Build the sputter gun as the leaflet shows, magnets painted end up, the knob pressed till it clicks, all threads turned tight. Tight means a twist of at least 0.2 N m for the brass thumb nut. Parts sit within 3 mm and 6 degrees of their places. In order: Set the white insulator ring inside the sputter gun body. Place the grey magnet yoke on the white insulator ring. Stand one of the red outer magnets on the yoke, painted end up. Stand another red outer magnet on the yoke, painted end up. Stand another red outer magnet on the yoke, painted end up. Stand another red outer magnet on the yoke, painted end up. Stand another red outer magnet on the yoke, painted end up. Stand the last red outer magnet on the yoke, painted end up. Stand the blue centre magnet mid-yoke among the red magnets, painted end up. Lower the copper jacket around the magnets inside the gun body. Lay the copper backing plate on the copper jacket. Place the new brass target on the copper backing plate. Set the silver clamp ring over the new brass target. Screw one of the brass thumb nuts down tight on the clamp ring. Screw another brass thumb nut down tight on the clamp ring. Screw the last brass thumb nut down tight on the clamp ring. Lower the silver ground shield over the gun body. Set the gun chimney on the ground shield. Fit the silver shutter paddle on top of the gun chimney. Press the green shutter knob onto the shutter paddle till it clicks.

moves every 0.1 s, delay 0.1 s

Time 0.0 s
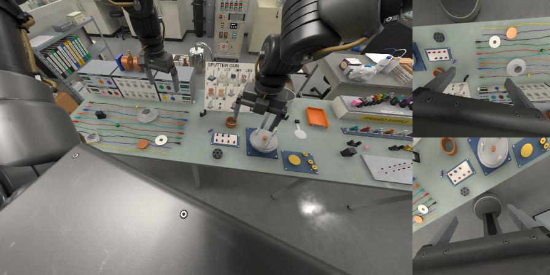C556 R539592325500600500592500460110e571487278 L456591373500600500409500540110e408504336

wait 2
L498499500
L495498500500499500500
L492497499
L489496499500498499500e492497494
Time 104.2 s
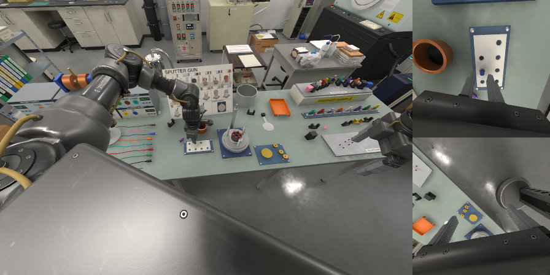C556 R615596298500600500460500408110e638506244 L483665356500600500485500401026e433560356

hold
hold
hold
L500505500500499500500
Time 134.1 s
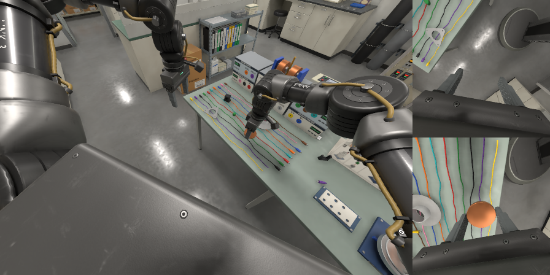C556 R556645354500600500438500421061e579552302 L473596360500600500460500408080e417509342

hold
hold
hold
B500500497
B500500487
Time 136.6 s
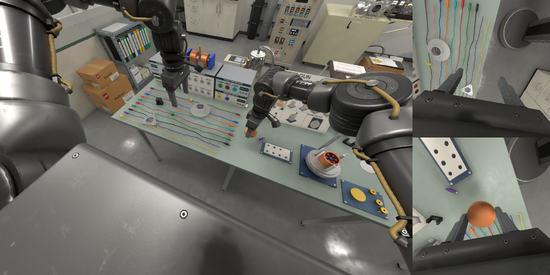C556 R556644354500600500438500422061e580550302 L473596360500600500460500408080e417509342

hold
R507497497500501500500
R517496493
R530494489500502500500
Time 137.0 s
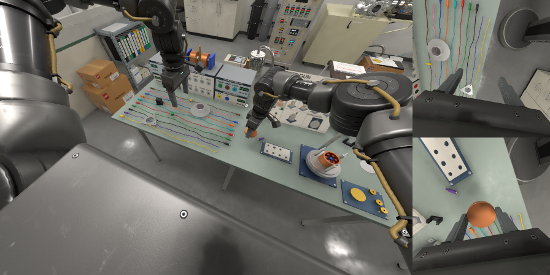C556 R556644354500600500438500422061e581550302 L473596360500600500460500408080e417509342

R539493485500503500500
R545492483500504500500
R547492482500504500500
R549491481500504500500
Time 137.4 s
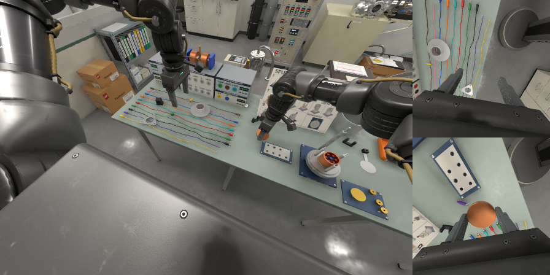C556 R572641349500600500435500424061e596547298 L473596360500600500460500408080e417509342

R549491481500504500500
R549491481500504500500
R550491481500504500500
R550492481500504500500
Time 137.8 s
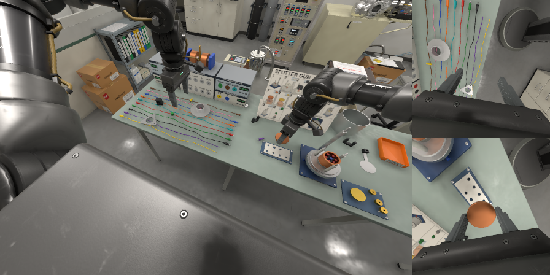C556 R593638341500600500430500428061e613543289 L473596360500600500460500408080e417509342

R549492481499504500500
R549491482500505500500
R549492482500506500500
R549494481500505500500
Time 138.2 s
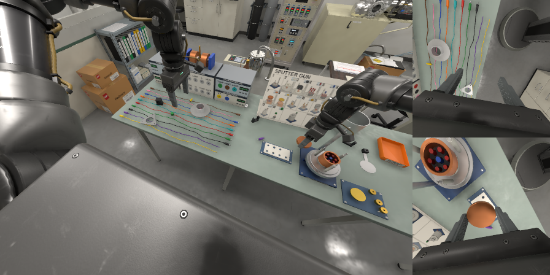C556 R614635334500600500426500433061e626541278 L473596360500600500460500408080e417509342

R549495481500503499500
R547497482500503499500
R542499484500503500500
R533503488500503500500
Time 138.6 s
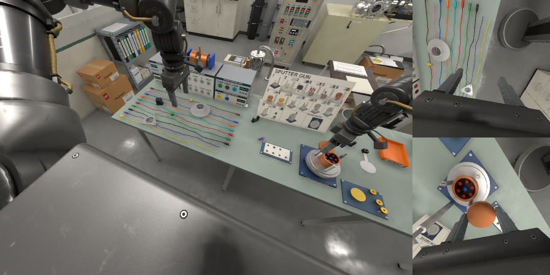C556 R634633326500600500422500437061e634540269 L473596360500600500460500408080e417509342

R524508491
R515514494500501499500
R508518497
R503519498
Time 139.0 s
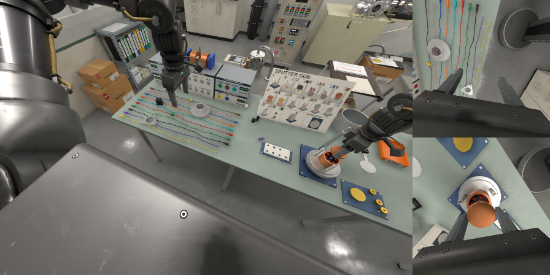C556 R646637322500600500420500440061e637543266 L473596360500600500460500408080e417509342

R501516500
R500509500
hold
hold
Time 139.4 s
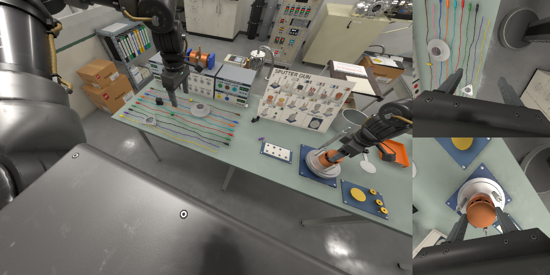C556 R647644322500600500420500440061e637547267 L473596360500600500460500408080e417509342

hold
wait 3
R499500499
R499502499
R500504500
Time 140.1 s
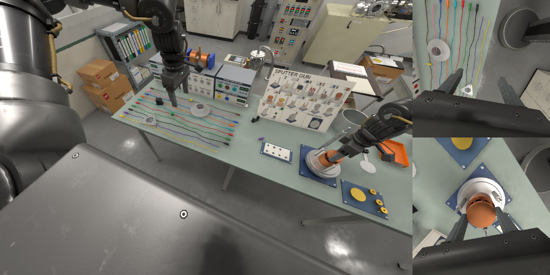C556 R647644322501600500420501440061e637548267 L473596360500600500460500408080e417509342

R500505500
R500505500
R500504500
R500503500
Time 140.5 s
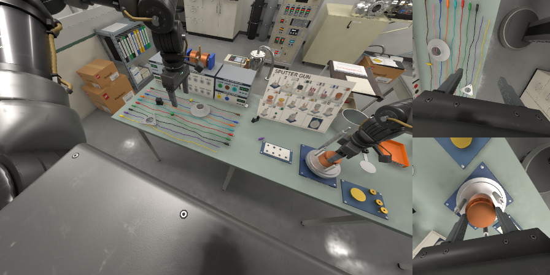C556 R647647322500600500420500440061e637549267 L473596360500600500460500408080e417509342

R499502499
R499501499
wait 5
R500500500500500500510
R500500500500500500509
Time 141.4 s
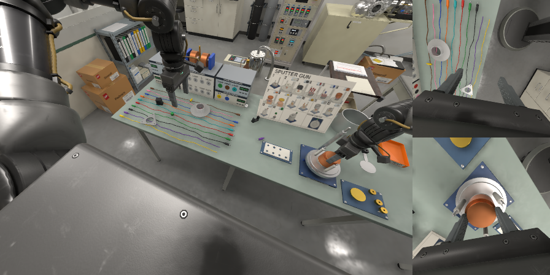C556 R647648322500600500420500440061e637550268 L473596360500600500460500408080e417509342

hold
hold
hold
hold
hold
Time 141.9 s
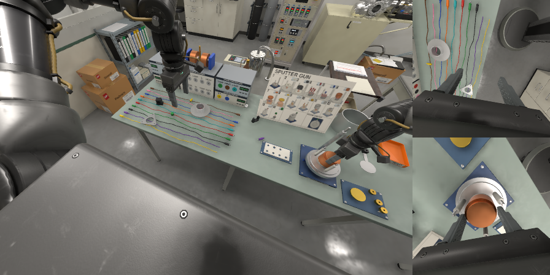C556 R647648322500600500420500440070e637550268 L473596360500600500460500408080e417509342

R499490500
R499479499
R501470499
R503467496500501500500
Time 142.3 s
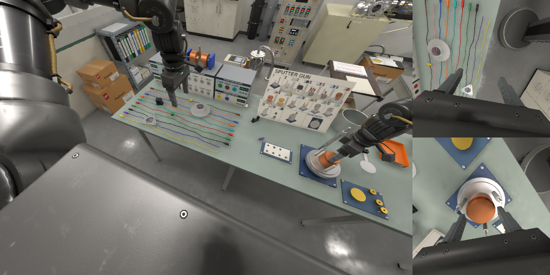C556 R647643322501600500420500440070e637548267 L473596360500600500460500408080e417509342

R512475484500504500500e509480484
R523489472500509500510
R529509464500513501500
R530524463500516501500
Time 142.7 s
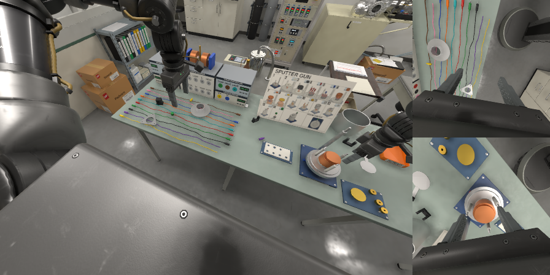C556 R654634314501600500415501447070e642540260 L473596360500600500460500408080e417509342

R530535464500516500500
R528537467500515500500
R527537468500515500500
R526537467500515500500
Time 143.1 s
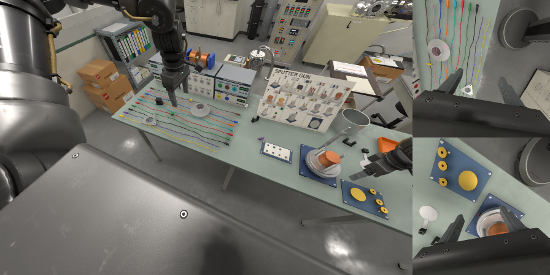C556 R664647301500600500406500465080e648548249 L473596360500600500460500408080e417509342

R524534469500514500500
R522531473500513500500
R515526482500508499500
R507520491500503499500
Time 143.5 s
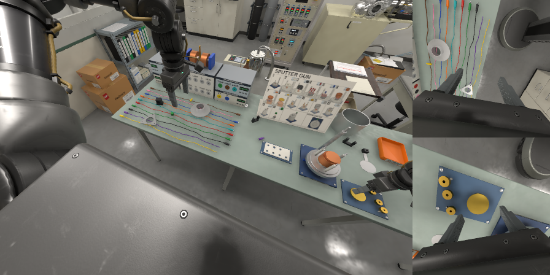C556 R676663288499600500401499487080e651558243 L473596360500600500460500408080e417509343

R502511498
R500503500
hold
hold
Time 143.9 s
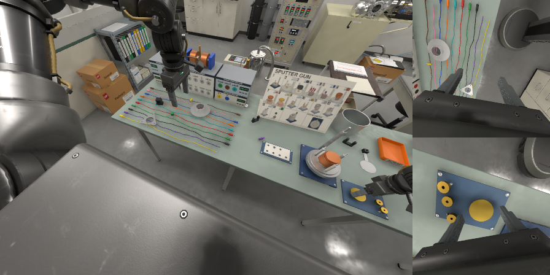C556 R677667286500600500401500488080e651562242 L473596360500600500460500408080e417509342

hold
hold
hold
R500505501
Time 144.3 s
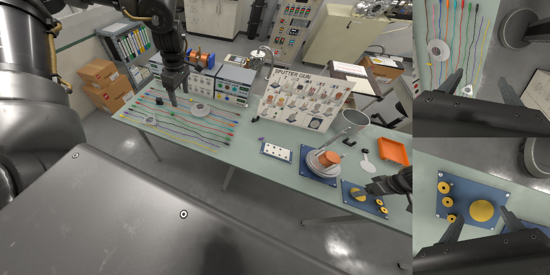C556 R677667286500600500401500488080e650562242 L473596360500600500460500408080e417509342

R500510501
R500513500
R500511501
R500507500
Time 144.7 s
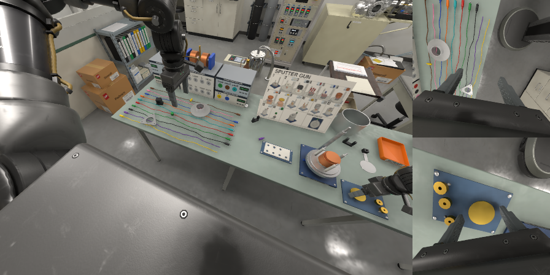C556 R677671286500600500401500488080e650564244 L473596360500600500460500408080e417509342

hold
hold
R499500500500500500474
R500500500
hold
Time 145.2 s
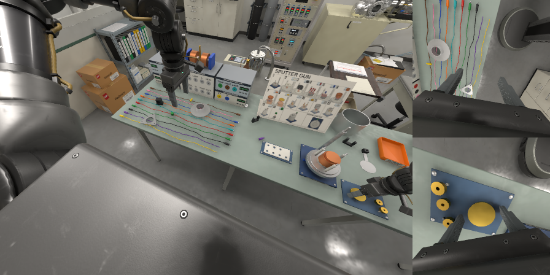C556 R677672287500600500401500488080e649566244 L473596360500600500460500408080e417509342

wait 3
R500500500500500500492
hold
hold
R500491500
